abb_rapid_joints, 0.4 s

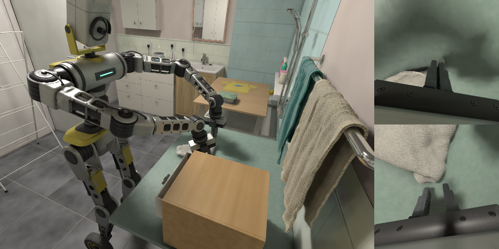R joints 71 -5 -88 45 -113 62 107, 573 68 878, 26 17 -95, 77 56 31, 26. L joints 84 37 -111 66 -87 63 113, 553 279 880, 7 1 -100, 99 -12 7, 3. Torso joints 480. Base. Camera 735 -628 1466, -31 81 -50, 92 38 4
T_ROB_R: MoveAbsJ [70.5,-5.1,-88.0,45.1,-112.7,61.9,107.4], vmax, fine, tool0;
T_ROB_R: g_MoveTo 26.1;
T_ROB_L: MoveAbsJ [84.5,37.0,-110.9,66.2,-86.7,62.8,113.2], vmax, fine, tool0;
T_ROB_L: g_MoveTo 2.8;
Set_torso [480.4];
Set_base [0.0,0.0,0.0];

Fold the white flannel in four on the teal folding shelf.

T_ROB_R: MoveAbsJ [75.6,0.5,-85.8,57.9,-104.9,69.0,83.2], vmax, fine, tool0;
T_ROB_R: g_MoveTo 29.1;
T_ROB_L: MoveAbsJ [84.5,37.0,-110.9,66.2,-86.7,62.9,113.2], vmax, fine, tool0;
T_ROB_L: g_MoveTo 3.3;
